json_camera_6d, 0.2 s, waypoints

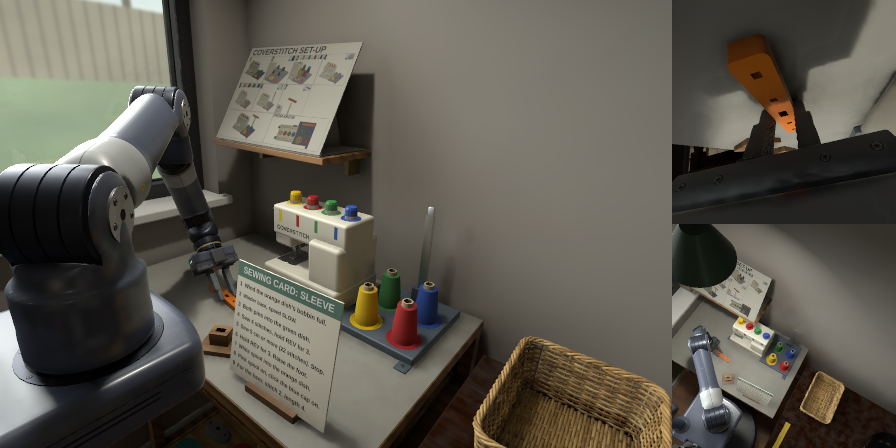R -280 180 962, 41 89 -18, 73 -20 65, 24. Base. Camera 520, 4 -94 -33
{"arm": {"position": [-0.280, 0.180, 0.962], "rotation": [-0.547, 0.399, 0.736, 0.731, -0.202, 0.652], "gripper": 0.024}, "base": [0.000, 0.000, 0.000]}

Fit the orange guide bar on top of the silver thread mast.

{"arm": {"position": [-0.277, 0.157, 0.955], "rotation": [-0.551, 0.397, 0.734, 0.728, -0.203, 0.655], "gripper": 0.018}, "base": [0.000, 0.000, 0.000]}
